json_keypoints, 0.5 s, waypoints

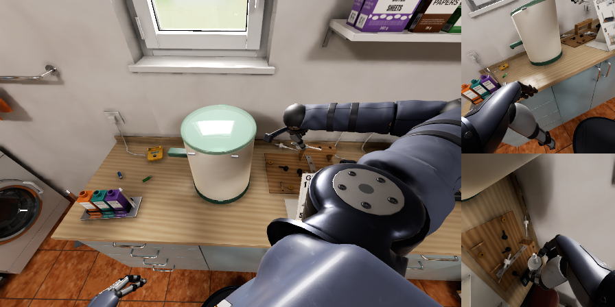R 277 -607 287, -47 -34 -81, 77 -61 -20, 16, tips 15 26 124, 15 68 125, 6 45 62, -10 43 56, -22 42 51. L 302 121 147, -18 -29 -94, -66 74 -10, 96, tips 15 12 123, 21 -106 124, 4 -106 125, -13 -107 122, -28 -104 102. Base. Head -44 47. Camera 107 -55 777, 49 -47 -73, -69 -72 0
{"right": {"points": [334.3, -566.7, 384.7, 263.7, -596.3, 290.6, 291.2, -618.1, 283.7], "thumb": [14.5, 26.0, 124.1], "index": [14.8, 68.3, 124.8], "middle": [6.4, 45.2, 62.2], "ring": [-10.1, 43.4, 55.5], "little": [-22.1, 42.1, 50.8]}, "left": {"points": [322.9, 155.2, 259.9, 263.4, 163.7, 141.0, 340.3, 77.7, 152.9], "thumb": [15.0, 12.0, 123.1], "index": [21.1, -105.7, 124.2], "middle": [4.0, -106.2, 125.3], "ring": [-12.5, -106.9, 121.5], "little": [-28.1, -104.4, 102.2]}, "base": [0.0, 0.0, 0.000], "head": [-0.766, 0.821]}

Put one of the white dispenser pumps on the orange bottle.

{"right": {"points": [403.0, -541.3, 545.3, 369.3, -540.8, 429.6, 384.5, -554.8, 427.0], "thumb": [16.1, 37.1, 121.1], "index": [16.3, 57.1, 122.1], "middle": [6.5, 44.8, 63.0], "ring": [-10.4, 42.8, 55.6], "little": [-21.7, 42.1, 50.9]}, "left": {"points": [323.5, 155.2, 259.7, 263.9, 163.6, 140.8, 340.9, 77.7, 152.7]}}
